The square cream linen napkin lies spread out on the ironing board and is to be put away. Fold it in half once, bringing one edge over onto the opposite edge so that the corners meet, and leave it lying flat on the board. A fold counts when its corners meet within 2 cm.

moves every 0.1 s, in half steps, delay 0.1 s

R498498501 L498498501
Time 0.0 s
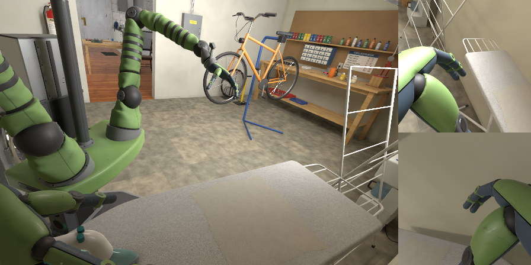C528 R481564291569557544557495418118t515472641i523610644m506610644e372497353 L533562466502561421405477480118t515527641i523390644m506390644e419501538

hold
Re493502496
R500498500
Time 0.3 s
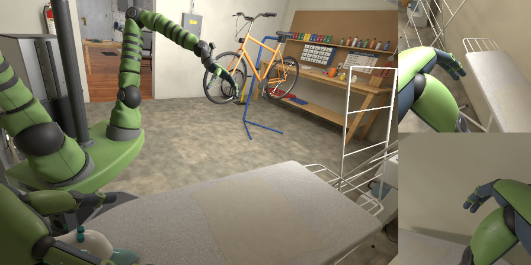C528 R481564291569557544557495418118t515472641i523610644m506610644e372497353 L532562466502561421405477480118t515527641i523390644m506390644e419501538

Re484506490 L500500500
hold
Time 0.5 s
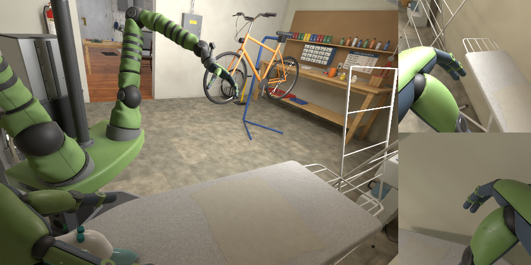C528 R481564291569557544557495418118t515472641i523610644m506610644e371497352 L532562466502561421405477480118t515527641i523390644m506390644e419501538

Re480508489
hold
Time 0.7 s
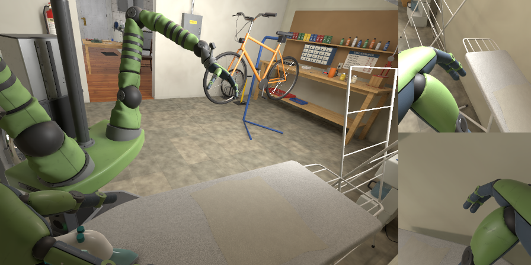C528 R481564291569557544557495418118t515472641i523610644m506610644e370498351 L533562466502561421405477480118t515527641i523390644m506390644e419501538

Re480508489
Re480508489
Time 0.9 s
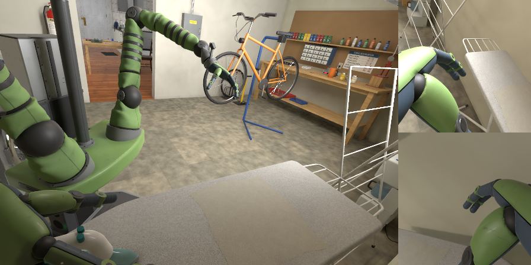C528 R481564291569557544557495418118t515472641i523610644m506610644e369498351 L533562466502561421405477481118t515527641i523390644m506390644e419501537

hold
Re481508487
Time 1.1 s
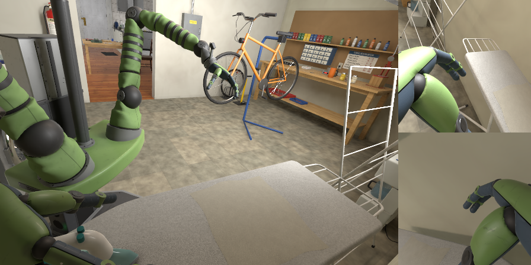C528 R481564291569557544557495418118t515472641i523610644m506610644e367499349 L533562466502561421405477481118t515527641i523390644m506390644e419501537

Re479510486
Re475512483
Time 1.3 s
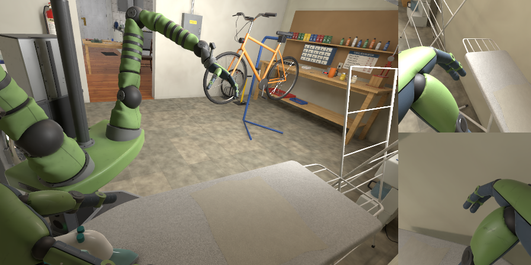C528 R481564291569557544557495418118t515472641i523610644m506610644e365499348 L533562466502561421405477480118t515527641i523390644m506390644e419501538

Re477512486
Re477512484
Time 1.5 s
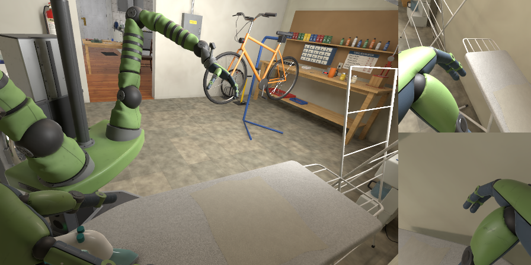C528 R481564291569557544557495418118t515472641i523610644m506610644e363501347 L533562466502561421405477481118t515527641i523390644m506390644e419501538

Re477512484
Re476514482
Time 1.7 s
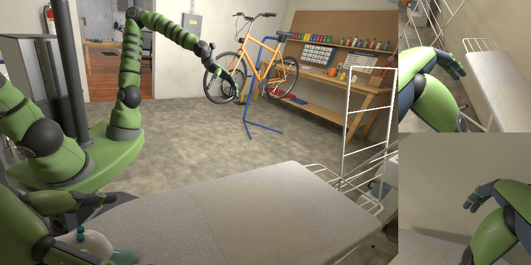C528 R481564291569557544557495418118t515472641i523610644m506610644e361502345 L533562466502561421405477480118t515527641i523390644m506390644e419501538

Re474516481
Re474518481
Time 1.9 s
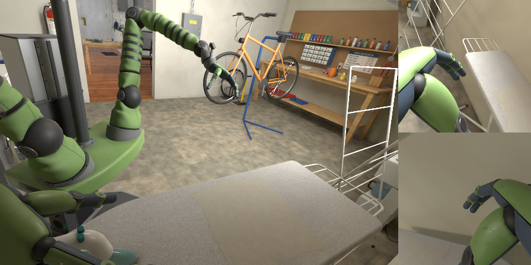C528 R481564291569557544557495418118t515472641i523610644m506610644e360502345 L533562466502561421405477480118t515527641i523390644m506390644e419501538

Re474518481
Re474518479
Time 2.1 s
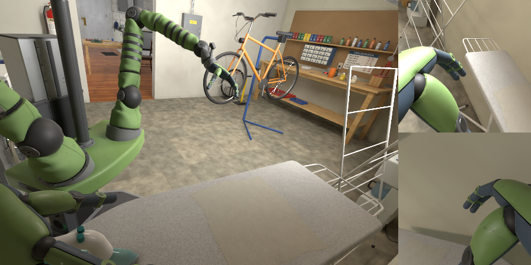C528 R481564291569557544557495418118t515472641i523610644m506610644e358504343 L533562466502561421405477481118t515527641i523390644m506390644e419501538

Re474518479
Re474520479
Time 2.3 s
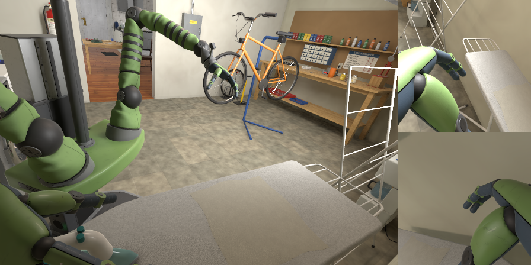C528 R481564291569557544557495418118t515472641i523610644m506610644e356505341 L533562466502561421405477480118t515527641i523390644m506390644e419501538

Re474520479
Re476520480
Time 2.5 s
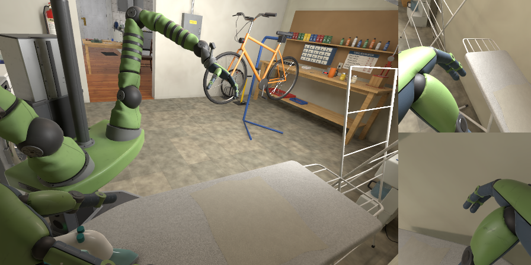C528 R481564291569557544557495418118t515472641i523610644m506610644e353508339 L533562466502561421405477480118t515527641i523390644m506390644e419501538

Re478520480
Re478520480
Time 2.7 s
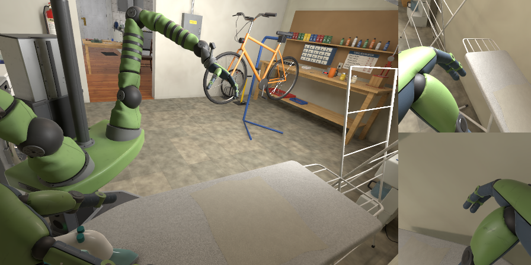C528 R481564291569557544557495418118t515472641i523610644m506610644e352508338 L533562466502561421405477480118t515527641i523390644m506390644e419501538

Re480520482
Re482520483
